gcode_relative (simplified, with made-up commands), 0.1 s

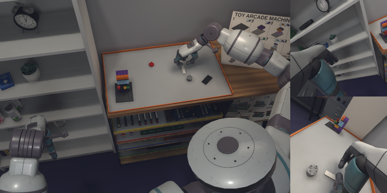R 774 -314 52, 2 3 -100, 38 92 4, 5, tips 24 40 133, 27 77 135, 9 54 93. L 561 472 275, 0 0 -100, -100 0 0, 119, tips 21 14 152, 30 -130 154, 6 -130 154. Camera 28 340 1183, 49 -26 -83, -47 -88 0

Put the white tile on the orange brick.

T1 G91 G1 X-0.9 Y-0.6 Z-8.4 A0.0 B0.0 C0.0 S5.4
T2 G91 G1 X0.1 Y0.0 Z0.0
